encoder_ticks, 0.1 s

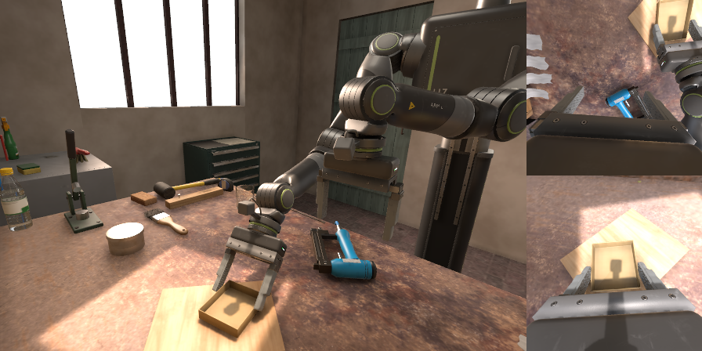R joints 37 10 42 24 -34 -19, 745 -246 32, 69 14 -71, 20 -98 0, 84. L joints 63 -22 39 -4 -99 32, 606 -95 186, 0 0 -100, 0 -100 0, 110. Torso joints 711. Camera 1040 62 398, -73 -62 -29, -65 76 2
2469,2157,2523,2319,1656,1837,84,2760,1795,2494,2002,926,2407,110,711

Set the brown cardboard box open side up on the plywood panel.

2473,2157,2508,2323,1666,1832,82,2761,1795,2492,2003,926,2407,110,711
